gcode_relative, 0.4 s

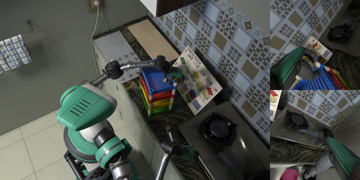R 341 -428 1143, 0 1 -100, 86 -51 0, 96, tips 15 -12 123, 21 106 124, 4 106 125, -13 107 122, -28 104 102. L 580 -75 1202, 1 1 -100, -85 53 -1, 30, tips 16 -25 124, 24 -70 125, 6 -69 125, -10 -40 61, -22 -40 55. Base. Camera -108 -619 2438, 31 44 -84, 80 -60 -1

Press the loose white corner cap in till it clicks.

T2 G91 G1 X-0.8 Y0.1 Z17.0 A0.0 B0.0 C0.0 S18.6
T2 M100 (thumb) -0.2 -11.1 -3.2
T2 M100 (index) -1.0 5.6 -1.0
T2 M100 (middle) 0.0 5.1 -1.9
T2 M100 (ring) 0.1 0.2 1.7
T2 M100 (little) 0.5 1.6 3.8
